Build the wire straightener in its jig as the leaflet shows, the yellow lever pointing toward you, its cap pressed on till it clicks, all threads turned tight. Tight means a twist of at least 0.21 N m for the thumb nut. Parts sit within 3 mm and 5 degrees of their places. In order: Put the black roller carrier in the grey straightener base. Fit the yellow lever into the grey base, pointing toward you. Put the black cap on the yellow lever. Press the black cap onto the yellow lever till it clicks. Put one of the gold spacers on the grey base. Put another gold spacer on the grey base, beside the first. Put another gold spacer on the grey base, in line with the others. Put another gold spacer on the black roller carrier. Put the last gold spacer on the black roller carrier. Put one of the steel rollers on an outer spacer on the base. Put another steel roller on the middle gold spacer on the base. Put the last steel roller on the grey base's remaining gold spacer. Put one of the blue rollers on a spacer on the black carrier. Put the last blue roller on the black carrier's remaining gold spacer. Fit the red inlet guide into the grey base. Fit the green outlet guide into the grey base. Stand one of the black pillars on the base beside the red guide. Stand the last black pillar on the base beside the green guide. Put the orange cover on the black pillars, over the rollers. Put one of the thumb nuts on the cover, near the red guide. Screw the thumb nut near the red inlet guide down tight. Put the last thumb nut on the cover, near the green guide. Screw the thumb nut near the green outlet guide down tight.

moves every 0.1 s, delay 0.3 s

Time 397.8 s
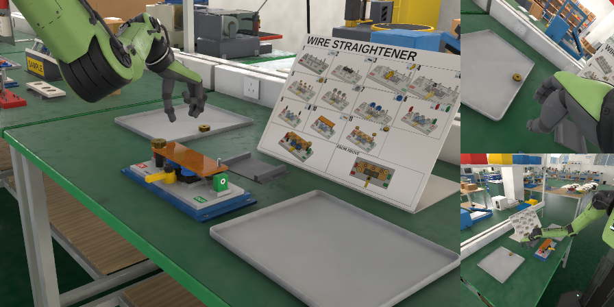C520 R476581541502600499579498562042t515518624i523575625m506576625r490540566e449535448

R518510541501497501500
R515513533502497501500
R510515518
R505515506500499500500
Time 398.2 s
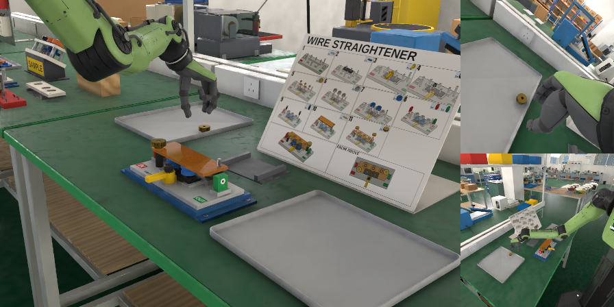C520 R484584561501600499576500565042t515518624i523575625m506576625r490540566e446532470

R502509499500499500500
hold
R501500499
hold
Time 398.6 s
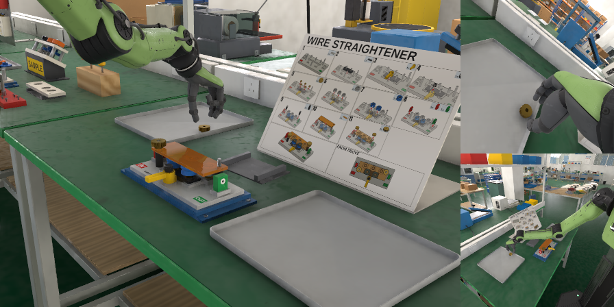C520 R487590568500600500574500567042t515518624i523575625m506576625r490540566e444527482

R500502500
R499508504500498500500
R498515509500495500500
R498517508500495500500
R499515503
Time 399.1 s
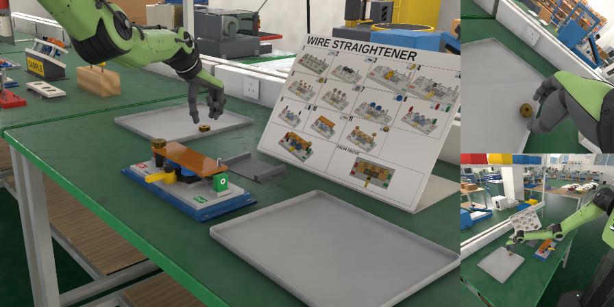C520 R487590568500600500574500567042t515518624i523575625m506576625r490540566e444527482

R500508500500499500500
hold
hold
hold
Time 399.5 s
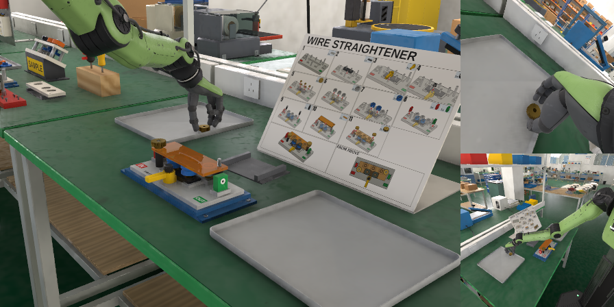C520 R487596570500600500570500571042t515518624i523575625m506576625r490540566e443525488

Rt500505500i500496500m500496500
Ri500495500
R500500499t500505500i500495500m500496500
Rt500505500i500495500m500496500
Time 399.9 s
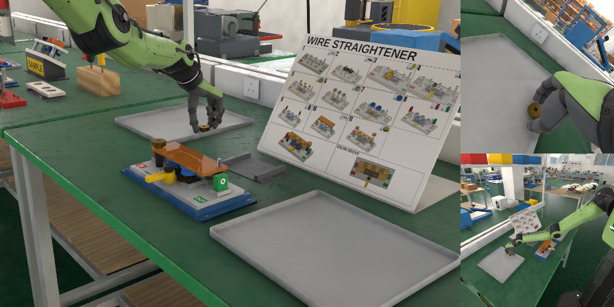C520 R487597570500600500570500572042t515518624i523575625m506576625r490540566e443524488

Rt500504500i500495500m500496500
Rt500504500i500495500m500496500
Rt500505500i500495500m500496500
Rt501500500i500501500m500496500
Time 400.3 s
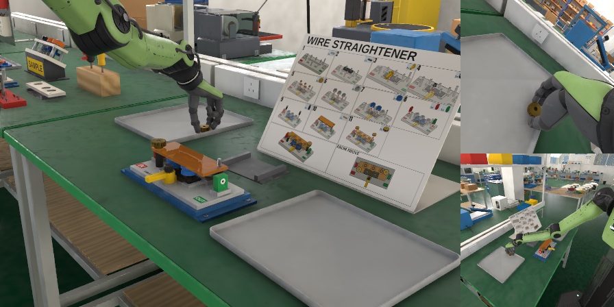C520 R487597570500600500570500572029t515525625i523568625m506570625r490540566e443525488

Rm500496500
Rt501505499i500496499m500499500
Rt500512498i500493499m500498499r500500498
Rt500513497m500497499r500500497
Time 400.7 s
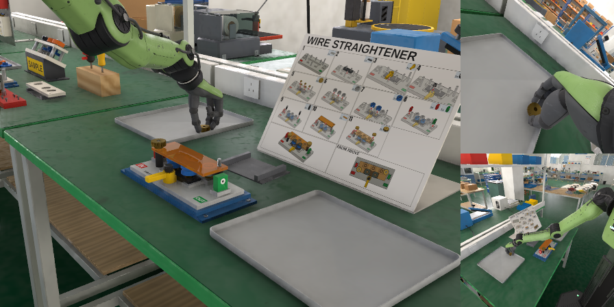C520 R487597570500600500570500572026t515526625i524567626m506566625r490540566e443525488

Rt501513496i499493498m500496498
Rt502513497i498492498m500495498r500500497
Rr500500497
hold
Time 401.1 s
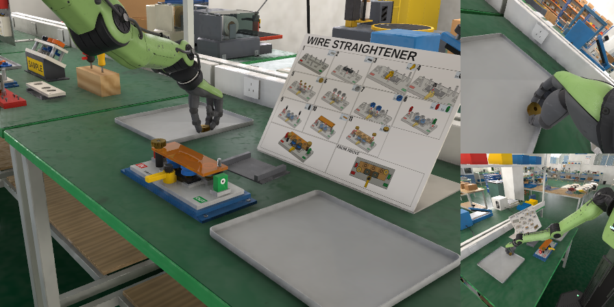C520 R487597570500600500570500572023t514528625i524566626m506566625r490540564e443525488

Ri499492498r500500497
hold
R500496500r500501497e500495501
R500488500e500488501
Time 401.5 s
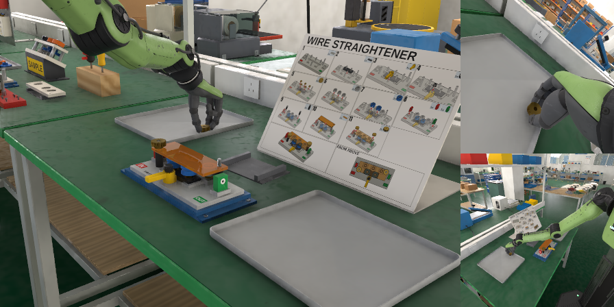C520 R487597570500600500570500572022t515528625i524566626m506565625r490540561e443525488

R500479500e500481500
R500473500r499501499e501479498
R500471500e501479497
R500474500e501479498
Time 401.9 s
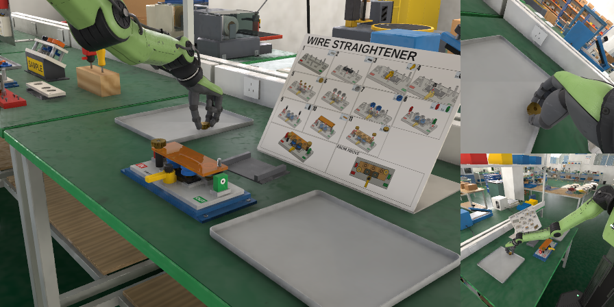C520 R487594570500600500570500572022t515528625i524566626m507565625r490541557e443523488

R500478500t501513496r500501499e500479500
R500479500t502515496i499490498m499494498e500479500
R500479500t502516495i499490497e500479500
R499482500t502517495i498489497m500493498e499478502
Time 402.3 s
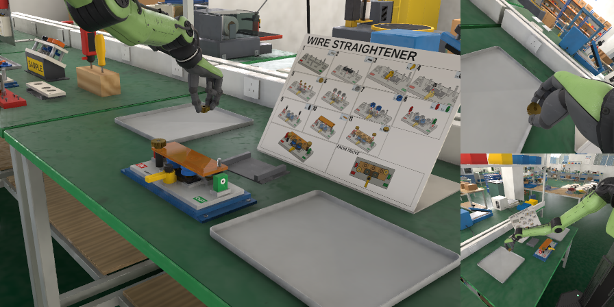C520 R487583570500600500570500571022t515528625i524566626m507565625r489542556e443514487

R500489499e499481504
R500496500t502512497i498491497m500496498
hold
hold
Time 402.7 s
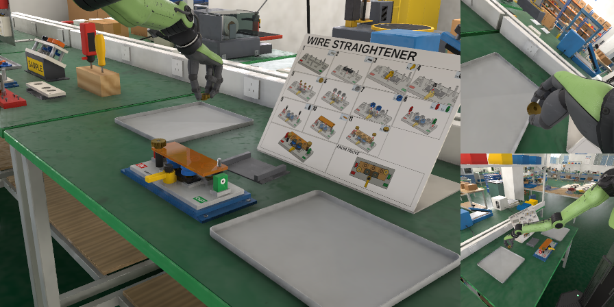C520 R487575570500600500570500572021t515529624i524566626m506564625r490543556e443505487

Rm500497499
hold
R500494496500501500500
R501486490500503499500
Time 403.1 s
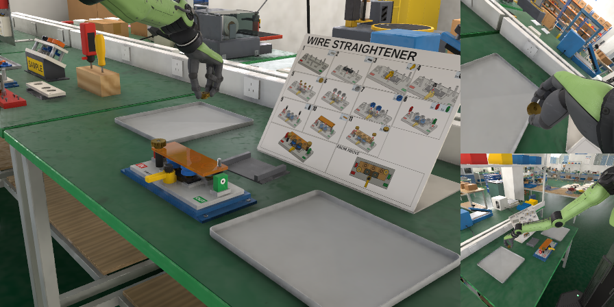C520 R487575570500600500570500572022t515528624i524566626m506564624r490543556e443502488

R503484476500506499500
R503490458500508499500
R502497446500509499500t501514496m500496498
R503500442500509499500t502516495i498489497m500495498
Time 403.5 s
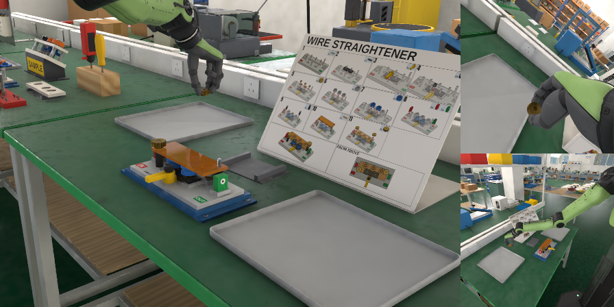C520 R487571568501600500572499570022t515528624i524566626m506565625r490543556e443504484

R503502442500508499500t502517495m500494498
R504503443500508499500
R504503443500508499500
R504502443501507499500
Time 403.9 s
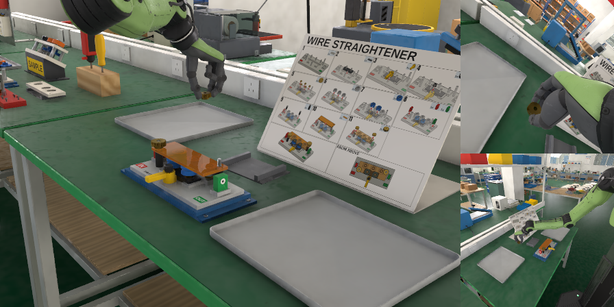C520 R488570545503600500580498560021t514529624i524566626m506564624r490543556e448511462

R504502443501506499500
R505502443501506499500
R506502443501506500500
R507502444501506501500
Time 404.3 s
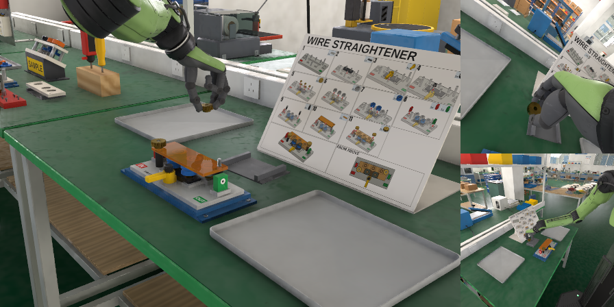C520 R490571521505600501586495551021t515529624i524566626m506564625r490543556e455509438

R508501444500506501500
R509501444500506502500t502514496m500496499
R510502447499506502500t501511497i499490497m501497499
R510506453497506501500
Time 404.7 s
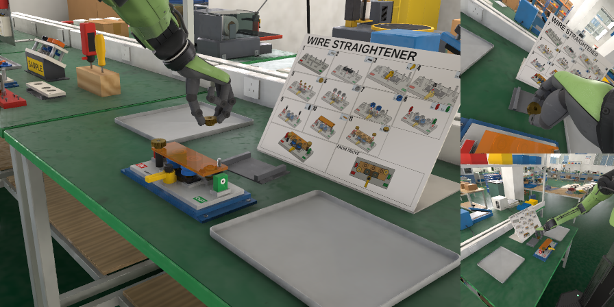C520 R492571498505600503590495543021t515529624i524566626m506564625r490543556e464497419

R508511465497505501500
R504515481499504502500t502512497i498491498m500497499
R500513493501503502500
R499507499
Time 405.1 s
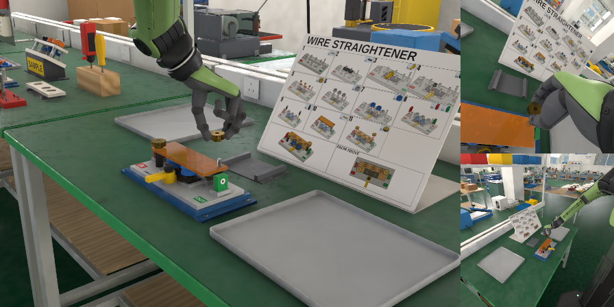C520 R496572477503600500593498536022t514528624i524565625m507565625r490543556e473480409

R499502500500501500500
hold
hold
hold
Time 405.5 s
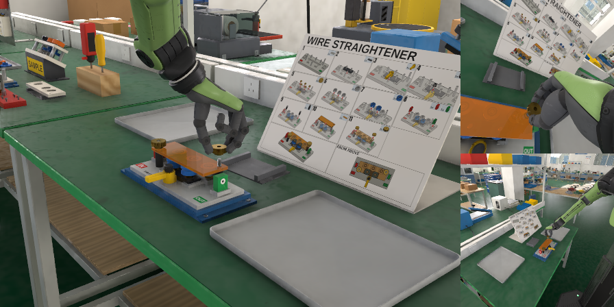C520 R496577474500600501595500532022t514528624i524565626m507565625r490543556e471481407

R500501499500502500500
R500502498500504500500
R499504499500505500500
R499505500500504500500
R499505500499504500500
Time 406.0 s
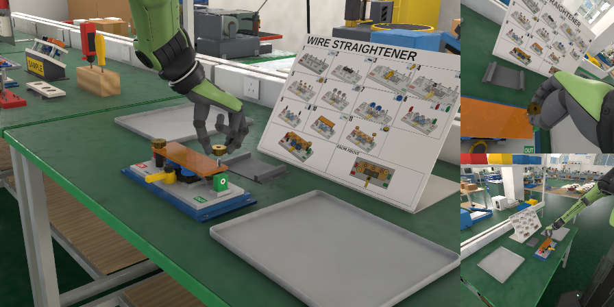C520 R496577473500600500595500530022t514528624i524565626m507565625r490543556e470482407

R500505500499504500500
R500505500500504500500
R500499500500500500500t503515496i498489496m500495498
hold
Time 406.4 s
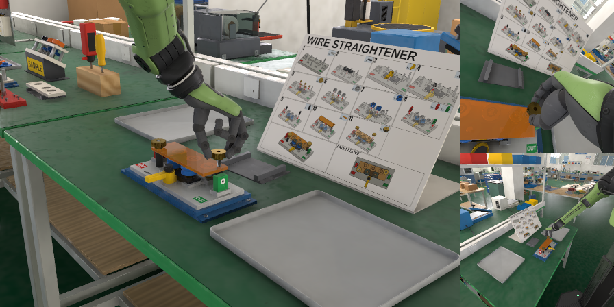C520 R496579473500600500597500524022t514528624i524566626m507565625r490543556e468486408

hold
hold
hold
hold
